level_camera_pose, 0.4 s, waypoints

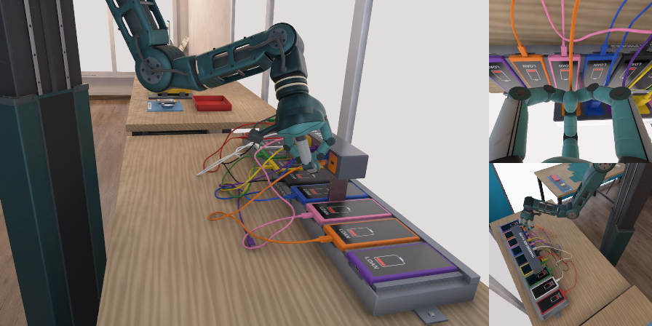R 158 266 690, 43 89 14, 23 -25 94, 12, tips 0 -14 137, 14 8 137, 12 -7 124. Base. Camera 412, 2 36 93, 100 -4 0
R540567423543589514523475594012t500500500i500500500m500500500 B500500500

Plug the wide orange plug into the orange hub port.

R540567423543589514523475594000t501517487i476486476m501499497
